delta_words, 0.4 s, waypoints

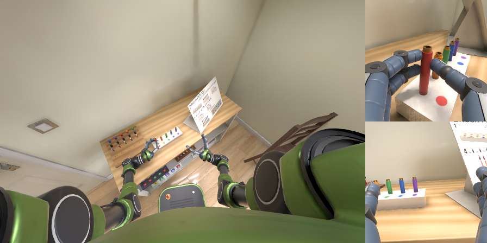R 97 832 362, -58 -26 77, 80 0 60, 126, tips 0 -75 146, 12 74 147, -12 74 147. L -206 850 373, 40 0 92, 92 1 -40, 9, tips 0 13 145, 12 -13 146, -12 -13 146. Base. Camera 940, 0 84 54, 100 0 0

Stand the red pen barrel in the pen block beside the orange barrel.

R right 0t500500500i500500500m500500500 L left 1 down 16 near 2 tipaway 2 tipright 1 close 9t500487495i500512495m500513495 B500500500
